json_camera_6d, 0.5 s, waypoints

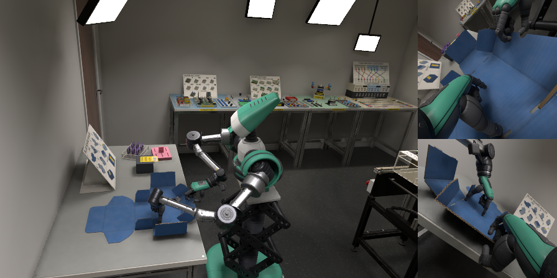R -97 343 1613, -42 87 26, -86 -29 -41, 14, tips 17 26 106, 18 67 107, 6 43 74, -10 40 66, -21 39 59. L -246 399 1515, -7 91 41, 4 41 -91, 64, tips 16 9 123, 15 -97 126, 7 -44 74, -9 -41 66, -21 -39 60. Base. Camera 1845, 7 -92 -40
{"right": {"position": [-0.097, 0.343, 1.613], "rotation": [0.283, 0.393, -0.875, -0.862, -0.295, -0.411], "gripper": 0.014, "thumb": [0.017, 0.026, 0.106], "index": [0.018, 0.067, 0.107], "middle": [0.006, 0.043, 0.074], "ring": [-0.010, 0.040, 0.066], "little": [-0.021, 0.039, 0.059]}, "left": {"position": [-0.246, 0.399, 1.515], "rotation": [0.996, 0.048, 0.070, 0.044, 0.411, -0.910], "gripper": 0.064, "thumb": [0.016, 0.009, 0.123], "index": [0.015, -0.097, 0.126], "middle": [0.007, -0.044, 0.074], "ring": [-0.009, -0.041, 0.066], "little": [-0.021, -0.039, 0.060]}, "base": [0.000, 0.000, 0.000]}

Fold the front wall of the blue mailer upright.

{"right": {"position": [-0.099, 0.345, 1.612], "rotation": [0.285, 0.392, -0.875, -0.863, -0.292, -0.412], "gripper": 0.006, "thumb": [0.018, 0.031, 0.106], "index": [0.018, 0.061, 0.108], "middle": [0.006, 0.043, 0.074], "ring": [-0.010, 0.040, 0.066], "little": [-0.021, 0.039, 0.059]}, "left": {"position": [-0.246, 0.414, 1.521], "rotation": [0.997, 0.037, 0.062, 0.043, 0.399, -0.916], "gripper": 0.064, "thumb": [0.015, 0.008, 0.124], "index": [0.017, -0.100, 0.125], "middle": [0.007, -0.044, 0.074], "ring": [-0.009, -0.041, 0.066], "little": [-0.021, -0.039, 0.059]}, "base": [0.000, 0.000, 0.000]}
